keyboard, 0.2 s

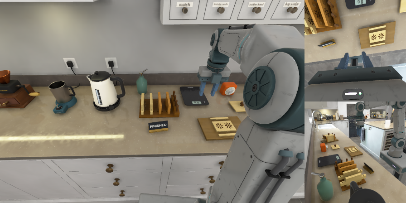R 245 361 476, 1 100 0, 100 -1 -5, 40. Base. Camera 623, 0 65 76, 100 0 0

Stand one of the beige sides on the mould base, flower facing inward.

> a50 f10 w28 q1 x2
